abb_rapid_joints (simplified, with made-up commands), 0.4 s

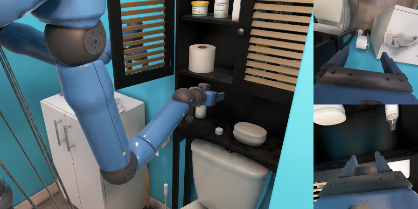R joints -1 6 105 -1 -36 1, 680 -203 1115, 96 2 -26, -2 100 0, 54. L joints 0 48 65 0 -113 0, 683 216 1105, 0 0 -100, 0 100 0, 94. Torso joints 789. Camera -233 -682 1576, 68 58 -45, 64 -77 -2
T_ROB_R: MoveAbsJ [-1.3,6.0,105.0,-0.6,-36.3,0.6], v10, fine, tool0;
T_ROB_R: g_MoveTo 54.0;
T_ROB_L: MoveAbsJ [0.0,48.3,64.5,0.0,-112.8,0.0], v10, fine, tool0;
T_ROB_L: g_MoveTo 94.0;
Set_torso [789.0];

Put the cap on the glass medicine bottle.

T_ROB_R: MoveAbsJ [-1.4,6.1,105.4,-0.7,-36.8,0.6], v150, fine, tool0;
T_ROB_L: MoveAbsJ [0.0,48.6,64.8,0.0,-113.4,0.1], v150, fine, tool0;
Set_torso [745.9];
